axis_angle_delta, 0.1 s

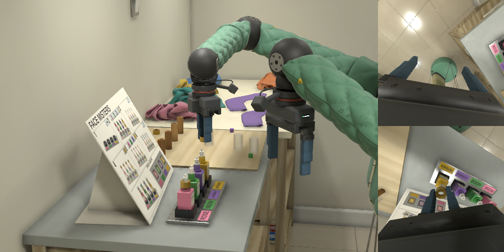R 639 72 153, 0 -1 -100, -60 80 -1, 25. L 395 518 236, 0 0 -100, 57 -82 0, 110. Camera 371 1767 642, 18 -95 -26, -98 -18 -1

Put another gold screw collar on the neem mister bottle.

right position: 0.5 5.7 0.8; rotation: 0.03 0.02 1.00 12.5; gripper: 0.0
left position: 0.0 0.0 0.0; rotation: -0.64 -0.08 -0.76 0.1
